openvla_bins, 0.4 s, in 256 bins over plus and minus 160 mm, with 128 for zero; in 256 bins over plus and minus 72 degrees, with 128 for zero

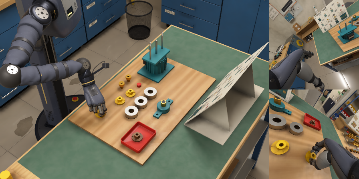R -156 96 1660, 3 71 70, 48 60 -64, 16, tips 15 31 124, 24 62 125, 6 62 125, -9 40 64, -21 39 57. L 41 -598 1937, 3 71 70, -89 -30 34, 96, tips 15 12 123, 21 -106 124, 4 -106 125, -13 -107 122, -28 -104 102. Base. Camera 1261, -3 -71 -70

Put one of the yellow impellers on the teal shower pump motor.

127 111 112 128 125 125 2 128 129 128 128 127 128 128 127 128 128 128 125 128 129 126 128 128 128 128 128 128 255 128 128 128 128 128 128 128 128 128 128 128 128 128 128 128 128 128 128
